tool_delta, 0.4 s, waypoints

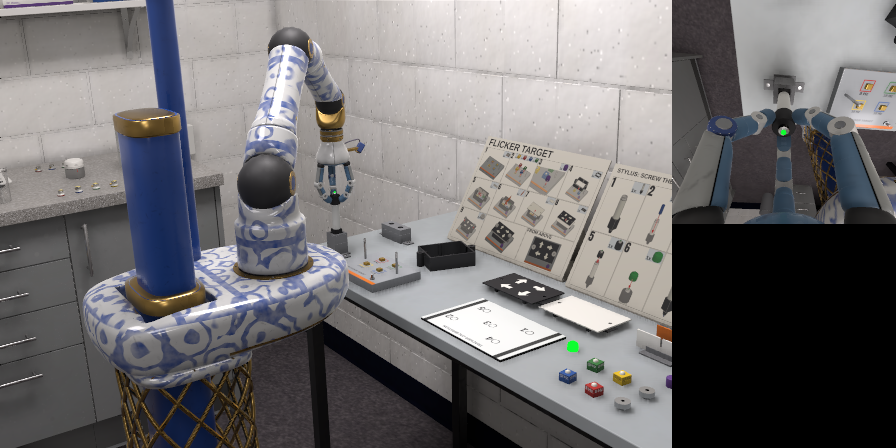R -33 554 2048, -1 100 0, 11 0 -99, 22, tips 0 -20 146, 17 9 146, -16 9 146. Base. Camera 712, -2 29 96, 100 5 0

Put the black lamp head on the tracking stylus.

R501500503500500449507t500496500i502501500m497501500 B500500500
